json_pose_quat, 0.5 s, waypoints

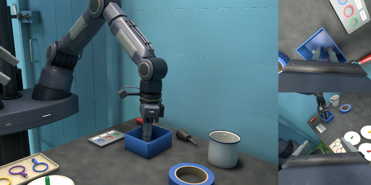R 416 -125 270, 24 70 -67, 85 -49 -21, 110. L 581 212 31, -2 -8 -100, -79 61 -3, 27. Camera 1145 -337 402, -71 65 -27, 67 74 1
{"right": {"position": [0.416, -0.125, 0.270], "rotation": [0.283, -0.811, -0.419, -0.294], "gripper": 0.110}, "left": {"position": [0.581, 0.212, 0.031], "rotation": [0.025, 0.442, -0.896, 0.031], "gripper": 0.027}}

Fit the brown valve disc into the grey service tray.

{"right": {"rotation": [0.282, -0.811, -0.419, -0.294]}, "left": {"position": [0.572, 0.224, 0.023], "rotation": [-0.005, 0.302, -0.953, -0.001]}}
